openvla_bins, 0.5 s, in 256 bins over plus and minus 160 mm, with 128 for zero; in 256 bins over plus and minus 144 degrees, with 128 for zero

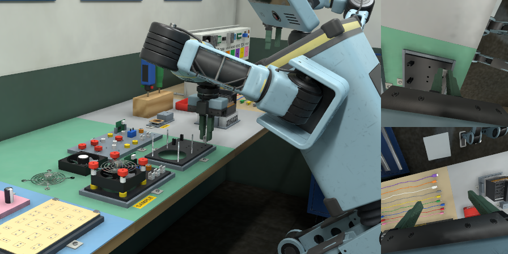R 328 -327 1853, -4 96 28, -46 23 -86, 110. L 47 27 1415, -4 96 27, 89 16 -43, 11. Base. Camera 470, 4 -96 -28

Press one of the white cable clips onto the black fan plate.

128 128 128 128 128 128 255 127 142 132 128 128 128 1 128 128 128
